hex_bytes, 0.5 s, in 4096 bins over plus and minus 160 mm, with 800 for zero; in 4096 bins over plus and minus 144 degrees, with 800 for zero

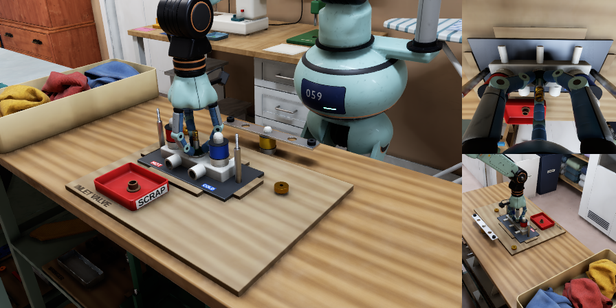R -84 370 750, 0 100 1, 34 1 -94, 17, tips 0 -15 147, 15 8 147, -15 9 147. Base. Camera 436, -2 46 89, 100 4 0

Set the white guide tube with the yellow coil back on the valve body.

7F480077C7FE802803CE48007CA80181B80E8017E6811801800800800
